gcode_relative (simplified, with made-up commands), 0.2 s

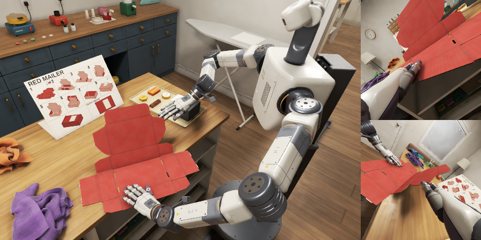R 470 -69 922, 19 10 -98, 87 45 22, 29, tips 54 104 75, 27 143 97, 5 153 102, -17 145 98, -40 123 85. L 602 316 775, 25 -24 -94, -65 67 -35, 30, tips 57 -103 74, 27 -144 97, 4 -154 102, -17 -145 97, -40 -123 85. Base. Camera 512 856 1683, -4 -77 -63, -100 1 5

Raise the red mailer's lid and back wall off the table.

T1 G91 G1 X-29.8 Y14.7 Z19.5 A-1.4 B2.4 C2.4 S28.9
T2 G91 G1 X0.0 Y0.0 Z0.0 A0.0 B0.0 C0.0 S14.9
T2 M100 (thumb) -1.1 0.3 -0.1
T2 M100 (index) 0.2 -1.1 -1.4
T2 M100 (middle) 0.6 -1.3 -0.8
